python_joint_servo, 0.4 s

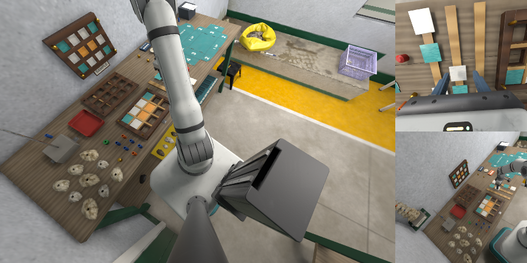R joints 31 36 101 0 44 -40, 525 -282 882, -2 0 -100, -16 99 1, 56. Torso joints 477. Base. Camera -38 102 1486, 26 -32 -91, -77 -63 0
arm.servo_j([0.542, 0.628, 1.759, -0.008, 0.769, -0.700])
arm.gripper.move(0.056)
torso.move(0.477)
base.move(0.000, 0.000, 0.000)

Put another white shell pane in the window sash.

arm.servo_j([0.558, 0.642, 1.741, 0.002, 0.757, -0.722])
base.move(0.000, 0.000, 0.001)
